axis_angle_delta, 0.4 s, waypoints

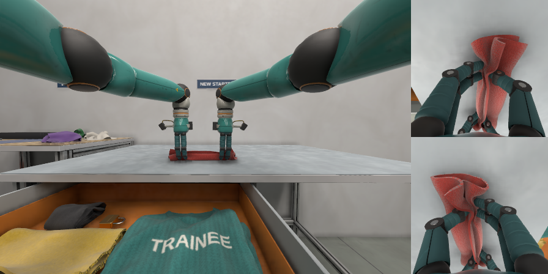R 706 -71 176, 6 1 -100, -100 -1 -6, 4, tips 0 -23 144, 12 -2 144, -12 -1 145. L 706 90 178, 6 -2 -100, 100 1 6, 2, tips 0 20 144, 12 0 145, -12 0 145. Base. Head 0 3. Camera 179 0 277, 100 0 -5, 0 -100 0

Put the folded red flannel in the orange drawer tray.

right position: -0.3 0.0 2.0; rotation: -0.02 -0.99 -0.12 1.9; gripper: 0.0; thumb: 0.0 2.4 -1.0; index: 0.0 -1.5 -0.9; middle: 0.0 -1.8 -1.1
left position: -0.3 0.1 2.1; rotation: 0.02 -0.97 0.23 2.1; gripper: 0.0; thumb: 0.0 -2.5 -1.2; index: 0.0 1.7 -1.1; middle: 0.0 1.6 -0.9
base: 0.0 0.0 0.0
